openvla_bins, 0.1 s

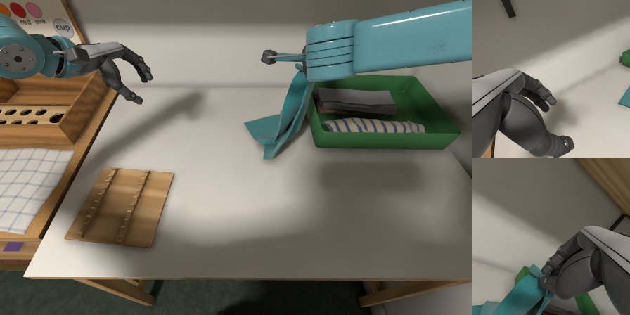R 162 -206 518, 4 19 98, 37 -91 16, 0, tips 14 41 123, 19 57 125, 4 56 125. L -211 -157 506, 43 46 77, -9 88 -48, 53, tips 15 -13 124, 21 -81 125, 4 -81 125. Base. Head 0 52. Camera 521, 0 -62 -78

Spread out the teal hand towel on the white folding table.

125 123 123 129 128 129 0 128 128 128 128 128 128 128 128 128 128 128 128 128 128 128 140 128 128 128 128 128 128 128 128 128 128 128 128 128 128
